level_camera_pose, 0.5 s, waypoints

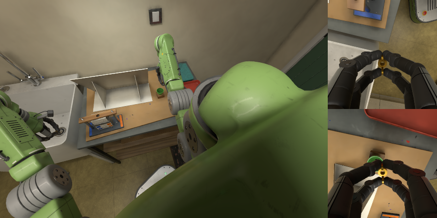R 3 572 578, 0 100 0, 52 0 -85, 0, tips 18 -7 146, 18 7 146, -18 8 146, -18 -6 146. L -520 540 210, 0 100 2, 46 2 -89, 0, tips 18 7 146, 18 -8 146, -18 -6 146, -18 8 146. Base. Camera 734, 0 84 54, 100 0 0
R501643394500600500552500415000t500500500i500500500m500500500r500500500 L370635303500600502546502411000t500500500i500500500m500500500r500500500 B500500500

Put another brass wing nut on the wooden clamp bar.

R501643395500600500552500415000t500510495i500485493m500484493r500516492 Lt500489495i500515493m500515493r500485493 B473534501
